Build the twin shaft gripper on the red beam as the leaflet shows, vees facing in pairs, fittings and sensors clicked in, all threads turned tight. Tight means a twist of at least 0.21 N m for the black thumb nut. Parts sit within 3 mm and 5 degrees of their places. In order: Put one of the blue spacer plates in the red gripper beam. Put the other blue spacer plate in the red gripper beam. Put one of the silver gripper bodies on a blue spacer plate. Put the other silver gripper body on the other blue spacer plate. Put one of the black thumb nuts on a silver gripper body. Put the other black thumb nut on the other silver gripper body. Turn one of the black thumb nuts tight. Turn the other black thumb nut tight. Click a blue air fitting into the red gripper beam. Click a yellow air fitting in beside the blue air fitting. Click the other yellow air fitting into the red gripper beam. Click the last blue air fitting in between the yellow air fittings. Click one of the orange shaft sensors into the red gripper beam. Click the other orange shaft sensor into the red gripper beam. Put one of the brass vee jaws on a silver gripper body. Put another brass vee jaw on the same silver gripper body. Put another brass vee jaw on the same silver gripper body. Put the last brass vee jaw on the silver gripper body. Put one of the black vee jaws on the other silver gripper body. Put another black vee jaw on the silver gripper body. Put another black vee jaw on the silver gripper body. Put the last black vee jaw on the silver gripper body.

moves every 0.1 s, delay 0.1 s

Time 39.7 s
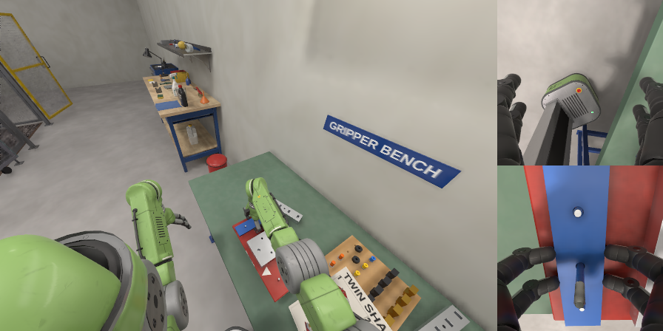C540 R503684359499600501550502414049t518468634i518533635m482533635r482468634e527607285 L416661332500600500576500565126t518574647i518426647m482426647r482574647e448623266

R500493498
R500491499t500499499i500501499m500501499r500498500
R501485499i500502499r500497500
R502479498t500498500m500502499
R507470494
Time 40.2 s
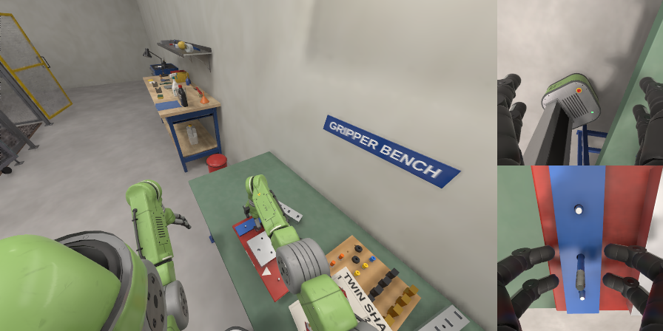C540 R503676359499600502550502413052t518466635i518534636m482534635r482466635e527605284 L416661332500600500576500565126t518574647i518426647m482426647r482574647e448623266

R514464489i500501500
R524469482t500499500m500501500r500499500
R534479475
R540489471
R541495470498500499500
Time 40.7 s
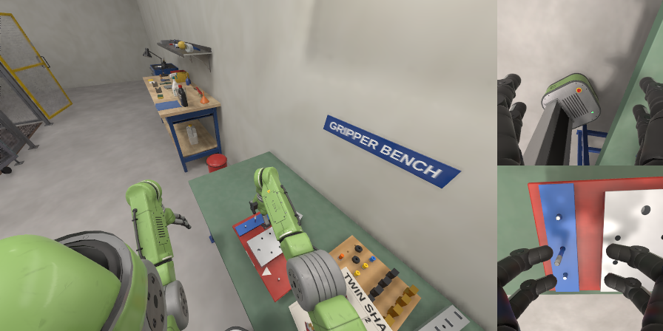C540 R515663351498600503550503413054t518465635i518535636m482535635r482465635e535607272 L416661332500600500576500565126t518574647i518426647m482426647r482574647e448623266

R542501470
R542504471
R541505471
R541507471
R541509471e513513475 Le500499500
